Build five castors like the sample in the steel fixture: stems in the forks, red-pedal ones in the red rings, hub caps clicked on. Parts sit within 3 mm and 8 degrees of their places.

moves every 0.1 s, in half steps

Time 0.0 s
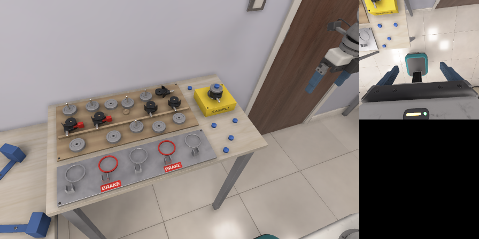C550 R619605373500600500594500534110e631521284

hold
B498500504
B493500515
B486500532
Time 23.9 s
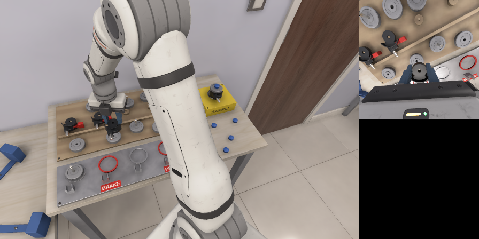C550 R448657370500600500600500496036e491534319

R432490404
R432492404
R432494404
R434498405
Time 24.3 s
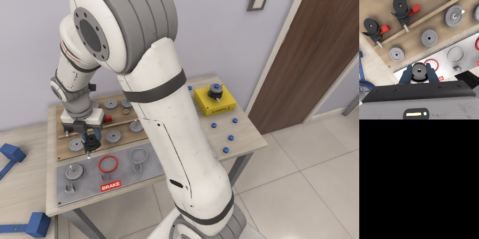C550 R436655353500600500600500496036e486532309

R434502407
R440510416
R449520428
R467526452
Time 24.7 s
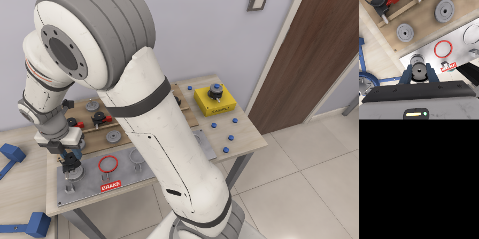C550 R423658335500600500600500496036e480532302

R483528476500498500500
R493524493
R498520500
R500516500
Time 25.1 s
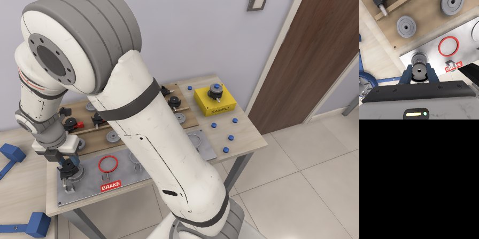C550 R421663333500600500600500497036e476534303

R500514500
hold
hold
hold
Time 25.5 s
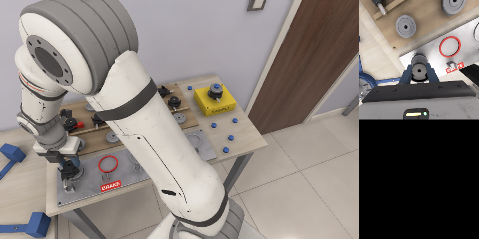C550 R421664333500600500600500497036e475535303

R502512500
R500526500
R500534500
R500532500
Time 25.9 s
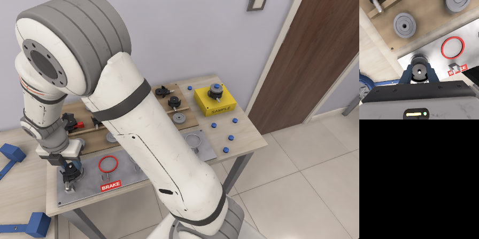C550 R421669333501600500600499497036e472537304

R502526498500500502500
R500518500
R500508500
hold
R500502500
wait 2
R500502500500500500512
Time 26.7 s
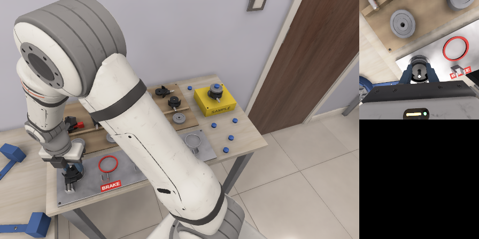C550 R421672333500600500600500497036e470539306

hold
hold
hold
hold
hold
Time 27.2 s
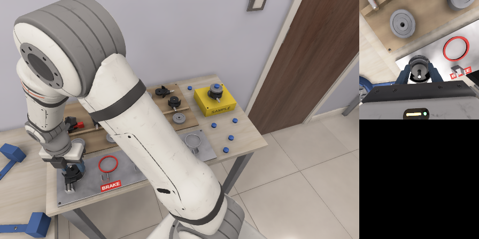C550 R421673333500600500600500497048e470539306

R500478500
R499460506500500500520
R492460537500494500500
R483476572500488500500
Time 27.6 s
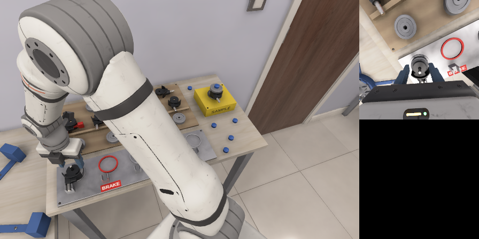C550 R421667335500600500600500498056e473537305

R476494597500484500500
R477502601500484500500
R482512586500486500500
R484518568500490500500
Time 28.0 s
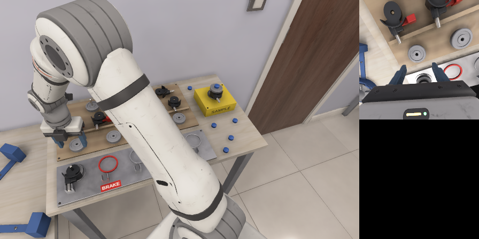C550 R417667354500600499600500509068e470543315

R490520539502494500500
R497514516502496500500
R500508502
hold
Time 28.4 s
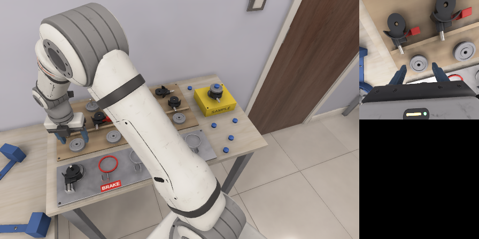C550 R416670359500600500599500512068e468546319

hold
hold
hold
hold
R500516500
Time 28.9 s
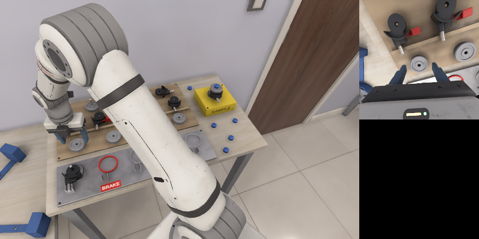C550 R415670360500600500599500512068e468546319

R500530498
R500532498
R500520500
R500508500
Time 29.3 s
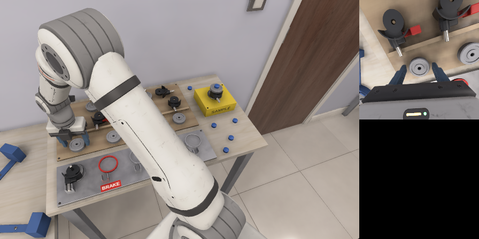C550 R415676359500600500599500512068e466549320

hold
hold
R502500500500500500476
hold
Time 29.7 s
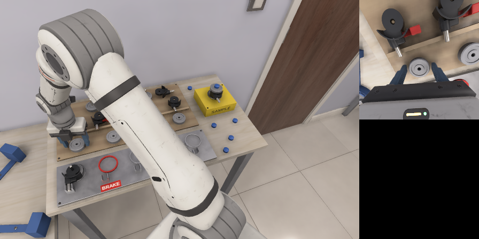C550 R415676360500600500599500512061e466549320

hold
hold
hold
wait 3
R501478496
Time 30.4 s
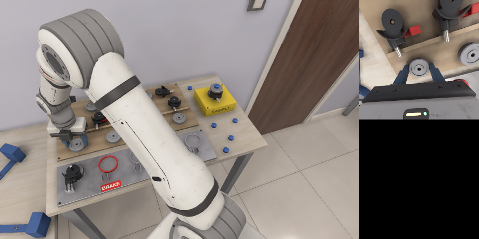C550 R415676360500600500599500512054e466549320

R502454492
R506430473
R512422451
R518434424
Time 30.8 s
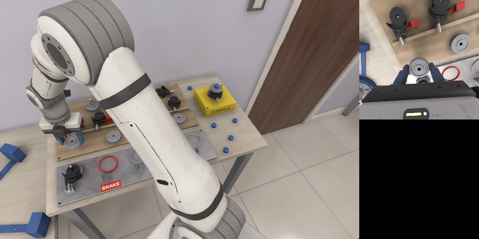C550 R417662353499600500599501512054e471541314

R521454406
R522476402
R518490414
R515506440
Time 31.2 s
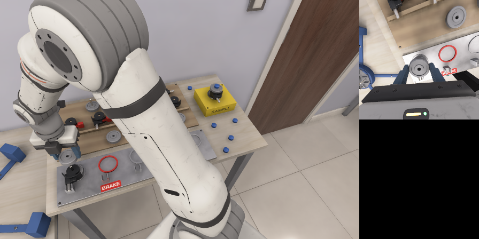C550 R421658334500600500599500512054e478533303

R507516467
R503520486
R501518496
R500516498
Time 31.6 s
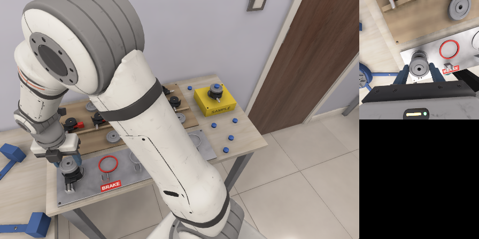C550 R421662332500600500599500512054e477534302

R500514500
R500510500
hold
hold
hold
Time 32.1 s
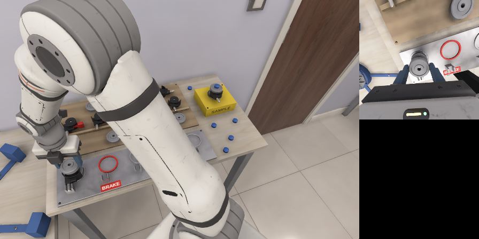C550 R421663332500600500599500512054e475535302

R500512500
R500526500
R500528500
R500520500
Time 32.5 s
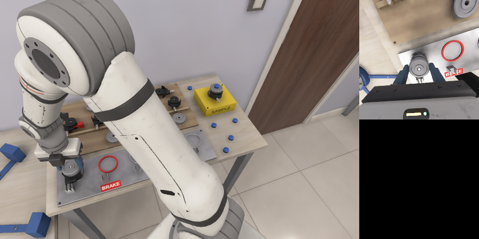C550 R421667332500600500599500512054e473536304

hold
R500504498
R500502500
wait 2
R500502500500500500512
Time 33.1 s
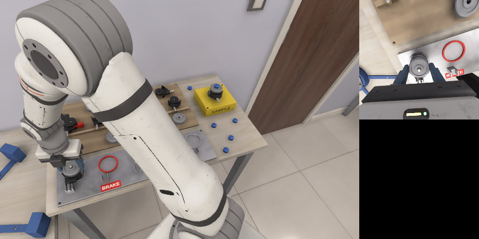C550 R421668332500600500599500512054e473537304

hold
hold
hold
hold
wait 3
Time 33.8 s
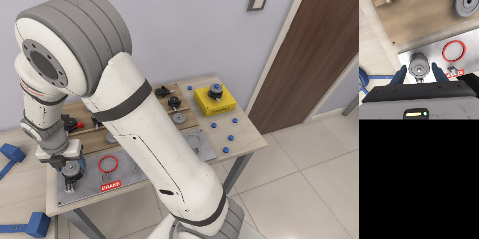C550 R421669332500600500599500512066e472537304

R502478500500500500467
R506456501
R529438508
R556440516
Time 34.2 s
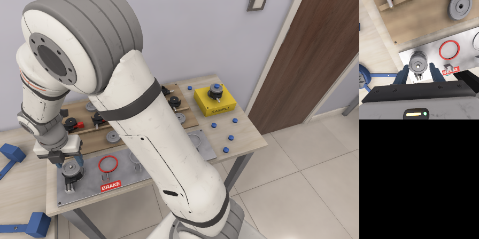C550 R423661332500600500599500512050e478533302

R583460523
R601486527
R608504529
R608508531
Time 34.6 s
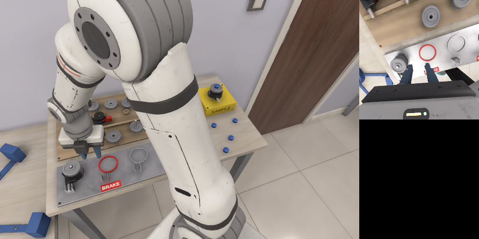C550 R442657337499600500599501512033e491527301

R608510529
R608512529
R608512529
R609512527500500498500
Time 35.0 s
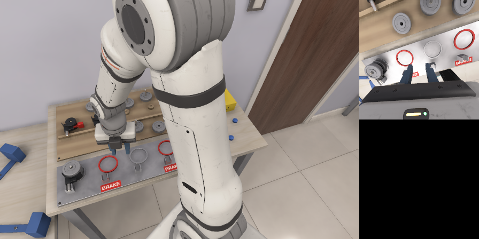C550 R461659342499600500599501512033e501525302

R609510525
R611510525
R611510527
R609510527
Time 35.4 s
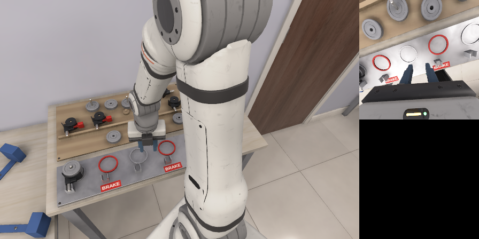C550 R486661348499600500599501512033e509523304

R609512525
R609512525
R611512525
R612510523
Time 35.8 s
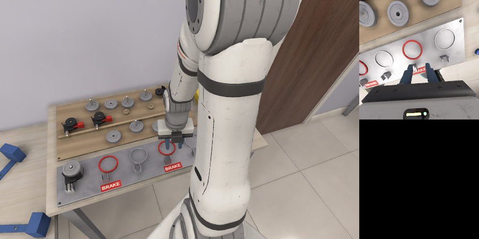C550 R508663352499600500599501512033e517523307

R612510523
R612510523
R612512523
R610514521
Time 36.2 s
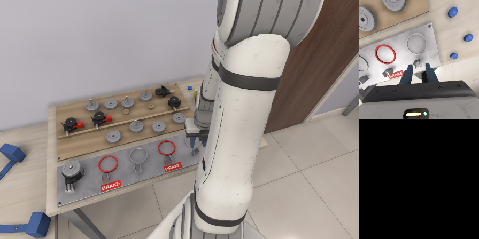C550 R530665356499600500599501512033e526525312

R610518521
R608520520
R592524517
R571526513
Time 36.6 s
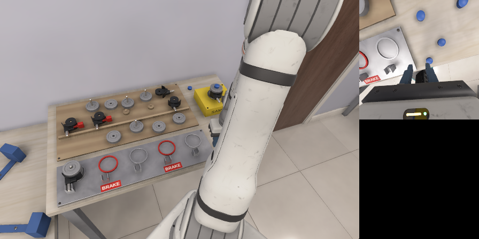C550 R551669360499600500599501512033e537528318

R541526509
R518520504
R504510503
R500504500
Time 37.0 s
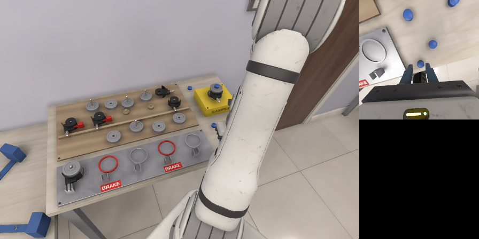C550 R557673360500600500599500512033e541531322

R502500500500500500500
hold
hold
hold
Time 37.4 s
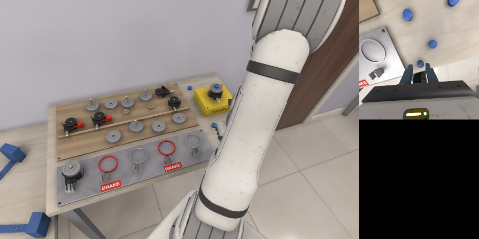C550 R557673360500600500599500512033e541531322

R504518499
R509532498
R508534500
R504522501
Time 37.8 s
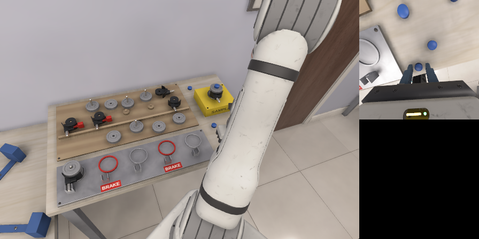C550 R558678360500600500599500512033e543534326

hold
hold
hold
R500500500500500500477
hold
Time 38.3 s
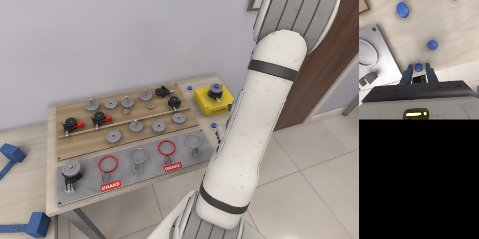C550 R558679360500600500599500512033e544535327

R500500500
hold
hold
hold
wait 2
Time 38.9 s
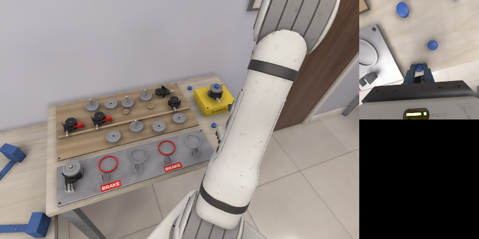C550 R558679360500600500599500512021e544535327

R498476500
R492452498
R469434494
R441434490
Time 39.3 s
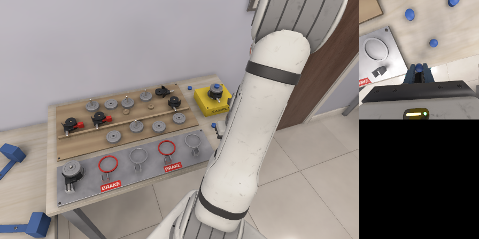C550 R556672360500600500599500512021e540530320

R411450486
R391472482
R384488480
R384494480
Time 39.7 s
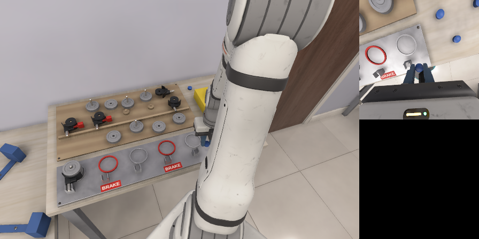C550 R533664356501600500599499512021e528525311

R382494478
R382494478
R382494478
R382494476
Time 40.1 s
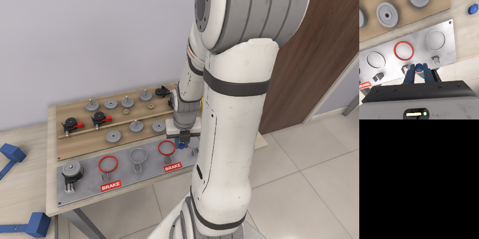C550 R512663353501600500599499512021e519523307

R382494476
R382494476
R382494476
R383494474
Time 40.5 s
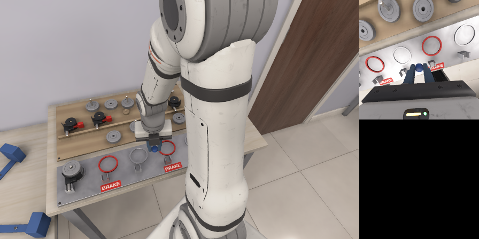C550 R486661347501600500599499512021e510523304

R383494474
R383494474
R381494473
R381496471
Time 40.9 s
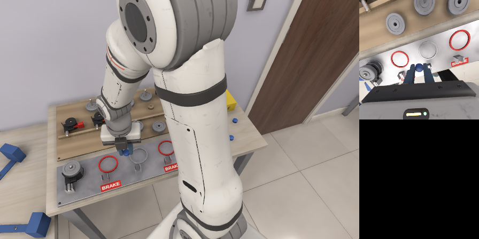C550 R465660343500600500599500512021e500525303

R384494470
R384496470
R384496470
R384498470500500500500
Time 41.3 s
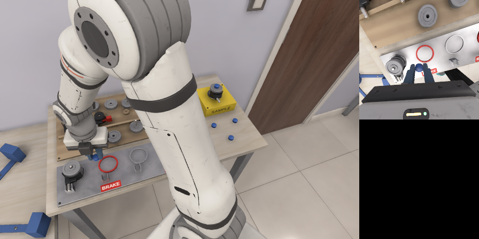C550 R439659336500600500599500512021e489528302

R393502472
R409506475
R436512483
R461516490
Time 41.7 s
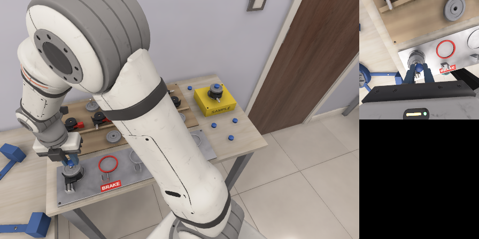C550 R423660332501600500599499512021e478533301

R484520497
R496518499
R500516500
R500514500
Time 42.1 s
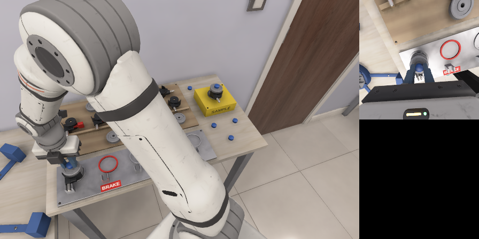C550 R421664331500600500599500512021e475535302

hold
hold
hold
R500506500
R500512500
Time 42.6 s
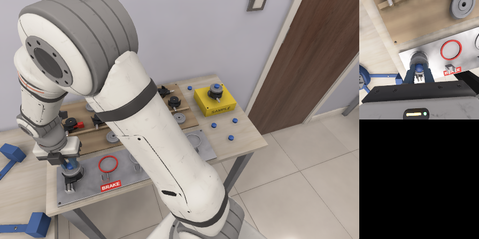C550 R421665331500600500599500512021e474535303

R500514500
R500518500
R500520500
R502516500
